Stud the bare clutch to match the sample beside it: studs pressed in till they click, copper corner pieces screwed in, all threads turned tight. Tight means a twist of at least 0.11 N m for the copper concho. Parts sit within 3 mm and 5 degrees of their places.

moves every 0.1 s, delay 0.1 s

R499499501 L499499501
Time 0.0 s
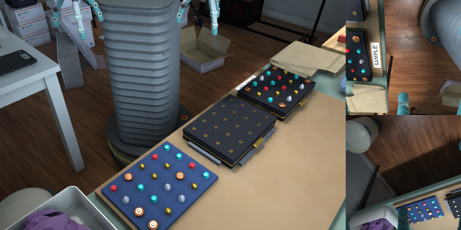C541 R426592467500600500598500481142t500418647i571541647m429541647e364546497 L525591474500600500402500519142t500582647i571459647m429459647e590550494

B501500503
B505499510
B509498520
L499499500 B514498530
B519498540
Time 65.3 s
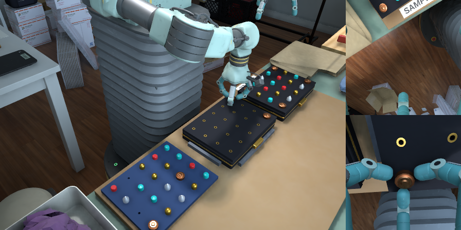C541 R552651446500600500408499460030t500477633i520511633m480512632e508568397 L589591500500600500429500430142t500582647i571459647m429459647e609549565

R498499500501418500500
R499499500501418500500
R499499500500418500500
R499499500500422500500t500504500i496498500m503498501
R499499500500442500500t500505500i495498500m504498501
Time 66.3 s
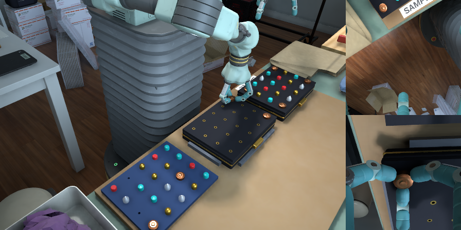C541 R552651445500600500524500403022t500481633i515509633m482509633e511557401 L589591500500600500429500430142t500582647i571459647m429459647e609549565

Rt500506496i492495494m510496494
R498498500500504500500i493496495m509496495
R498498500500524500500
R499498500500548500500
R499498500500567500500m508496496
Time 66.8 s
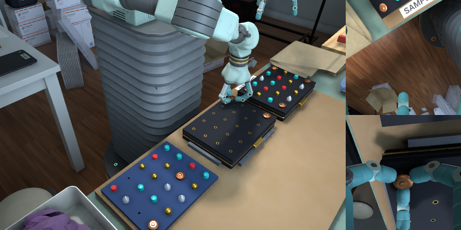C541 R552651445499600500504500400020t500482632i515508632m484509632e511559400 L589591500500600500429500430142t500582647i571459647m429459647e609549565

R499498500500576499500
R499498500500579499500i492497495m508494495
R498498501500580500500t500506496i491496494m509494494
R498498501500581500500t500507496i489496493m510493493
R498498501500581500500i489495493e492528495
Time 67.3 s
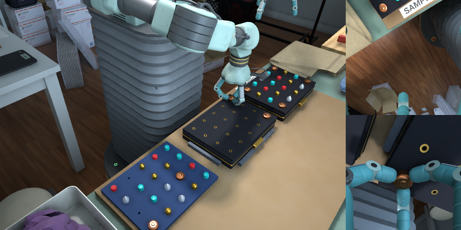C541 R552651445500600500416500446020t500482632i515508632m484509632e508566397 L589591500500600500429500430142t500582647i571459647m429459647e609549565

R499498500500581500500m510493493
R499498500500581500500
R498499500500581500500
R498498500499581500500
R498498500500581500500
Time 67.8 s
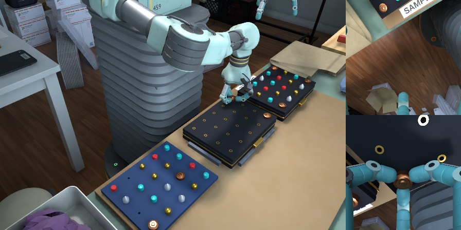C541 R552651446500600500413500550019t500482632i515508632m484509632e504577396 L589591500500600500429500430142t500582647i571459647m429459647e609549565

R499498500500581500500
R499498500500581500500
R499498500500581500500
R499498500500581500500
R498499500500581500500
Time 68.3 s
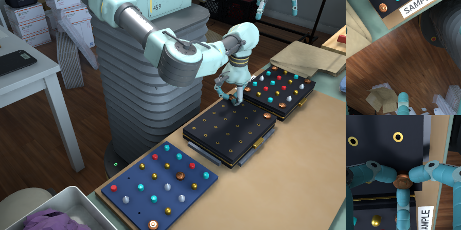C541 R552651445500600501504499600019t500482632i515508632m484509632e501588397 L589591500500600500429500430142t500582647i571459647m429459647e609549565

R498499500500580500500
R498499500500577500500t500504498i491499496m505493496
R498498500500557500500t500505497i490500495m505491495
Ri488501495m506488494
Rt500507496i489500494m507487493
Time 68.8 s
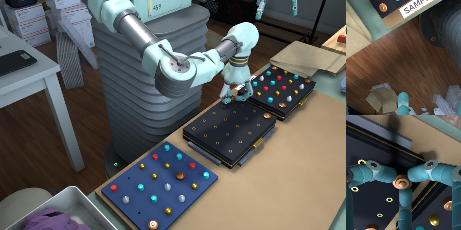C541 R552651446500600500580500560020t500482632i515506632m485512632e499597399 L589591500500600500429500430142t500582647i571459647m429459647e609549565

R499499499500505500500i488500494m508487492
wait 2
Rt500506497i492499496m508492494
Rt500502499i497500499m502496498
R499498499t500499500i501500500m499500500
Rt500498500i502501500m498501500
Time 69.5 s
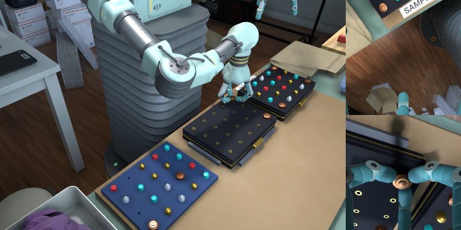C541 R552651446500600500583500556021t500481632i515507632m484512633e499597399 L589591500500600500429500430142t500582647i571459647m429459647e609549565

Rt500496500i502502500m497501500
Rt500496500i502502500m497501500
Rt500498500
Rt500499500
R498497500i502501500
R497487498i502502500m499499500
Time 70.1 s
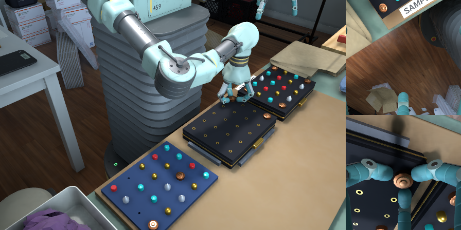C541 R552651445500600500583500556028t500477632i518509632m481513633e499597399 L589591500500600500429500430142t500582647i571459647m429459647e609549565

R494477493500497500500
R485476476500484500500
R476481457500468500500i501501501
R467490442500455500500
R464494435500449500500
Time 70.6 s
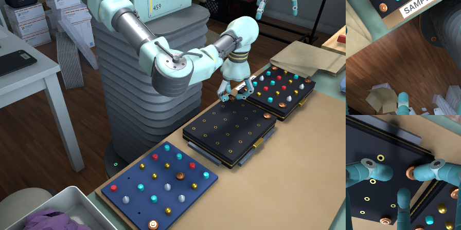C541 R548645437500600500571500571030t500477632i520511632m480512633e492589390 L589591500500600500429500430142t500582647i571459647m429459647e609549565

R462497433500447500500
R462498433500446500500
R462499433500446500500
R462499433500445500500
R462498432500445500500
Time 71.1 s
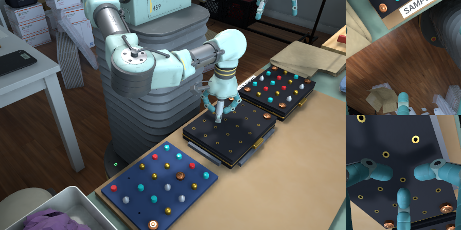C541 R533644412500600500507500600030t500477632i520512633m480512633e469578377 L589591500500600500429500430142t500582647i571459647m429459647e609549565

R462498432500445500500
R462498432500446500500
R462499432500446500500
R462499433499445500500
R462499433499445500500
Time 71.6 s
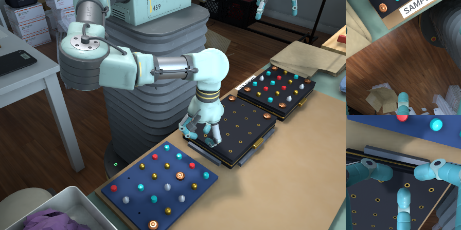C541 R518644385500600501438499579030t500477632i520512633m480512633e448569372 L589591500500600500429500430142t500582647i571459647m429459647e609549565

R462498433499445500500
R462498433500445500500
R463499433500445500500
R463499433500445500500
R465499437500445500500
